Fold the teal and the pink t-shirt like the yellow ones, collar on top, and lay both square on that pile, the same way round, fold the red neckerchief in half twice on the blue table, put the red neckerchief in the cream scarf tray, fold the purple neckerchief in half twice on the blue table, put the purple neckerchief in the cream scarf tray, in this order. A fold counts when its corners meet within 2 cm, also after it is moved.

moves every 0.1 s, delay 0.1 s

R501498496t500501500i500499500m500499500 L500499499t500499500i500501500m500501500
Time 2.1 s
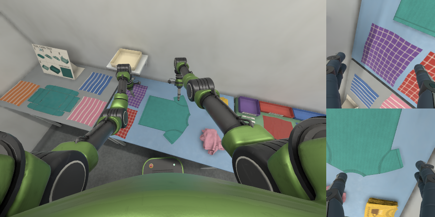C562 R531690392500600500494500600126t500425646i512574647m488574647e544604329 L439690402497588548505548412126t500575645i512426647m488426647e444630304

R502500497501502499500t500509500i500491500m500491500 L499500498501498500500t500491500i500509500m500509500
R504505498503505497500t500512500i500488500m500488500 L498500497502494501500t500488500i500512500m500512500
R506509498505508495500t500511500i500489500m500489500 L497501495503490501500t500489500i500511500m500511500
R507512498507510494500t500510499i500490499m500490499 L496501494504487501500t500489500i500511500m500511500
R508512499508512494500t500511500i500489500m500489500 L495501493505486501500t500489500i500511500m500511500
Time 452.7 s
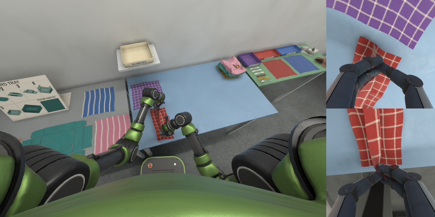C562 R508696304492600498597508521000t500496642i512505645m488506645e565655231 L493700362492600501584506554000t500503641i512496644m488494645e457652270

R478488493501500498500 L479481494500506500500
R477488493501500497500 L478482494500506500500
R476489492501500497500 L476484494500506499500m500507497
R476490492501500497500 L476486494500505499500
R475491492501500497500 L475487493500505498500
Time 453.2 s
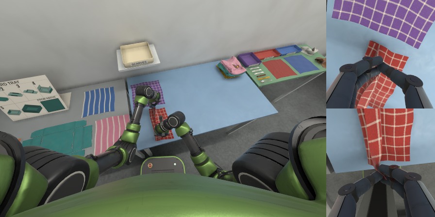C562 R500691302496600499598504521000t500496642i512505645m488506645e566656235 L485693360492600503588506547000t500502641i512496644m488494645e455653268

R475492492501500497500 L475488493500504498500
R475493492501500497500 L475490493501504497500
R476495492501500496500 L476492493501504497500
R477496493501500496500 L477495493501503497500
R479498493501500496500 L479497494501503497500
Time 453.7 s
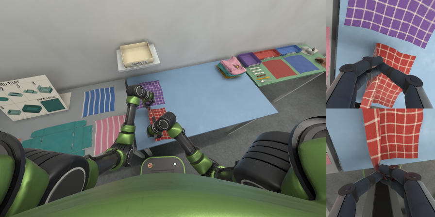C562 R490689299501600500598499521000t500496642i512505645m488506645e564656241 L475690358496600504591502542000t500502641i512496644m488494644e451654265

R481500493501500497500 L481499495501502497500
R482502494501500497500 L483501495500502497500
R484503494 L484503495500501497500
R484503495501500498500 L486504495500501498500
R486504495500500498500 L486504496501501498500
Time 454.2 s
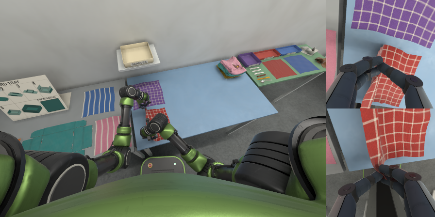C562 R483689297505600501598495521000t500496642i512505645m488506645e561657245 L468690356500600505592498539000t500502641i512496644m488494644e449654262

R488505496500500497500 L488504496501501498500
R489505497 L489504497501501498500
R491504497501500498500 L491505497501501498500
R494503497
hold
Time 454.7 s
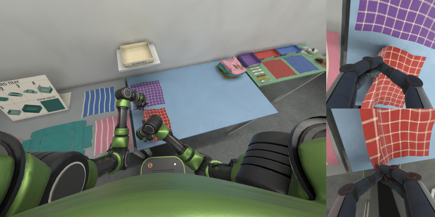C562 R479691295508600502597492521000t500496642i512505645m488506645e558657248 L464692355503600506592495538000t500502641i512496644m488494644e448655260

hold
hold
hold
R502501500499500501500 L502500500500500501500
R504502500499500503500 L504501500499500503500
R506503500499500504500 L506503501499501505500
